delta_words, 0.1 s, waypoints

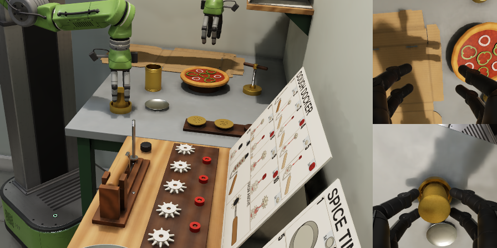R -176 548 1229, 0 100 0, -17 0 99, 45, tips 19 -31 146, 18 31 147, -18 31 147, -18 -30 147. L 122 455 1589, 0 100 0, -25 0 -97, 71, tips 18 44 146, 18 -44 147, -18 -44 147, -18 43 147. Base. Camera 605, 3 46 89, 100 -6 0

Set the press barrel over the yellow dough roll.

R up 50 away 10 tipaway 0 open 17t500491500i500509500m500509500r500491500 L right 0 tipaway 0 open 1i500499500m500499500r500500500 B501500500
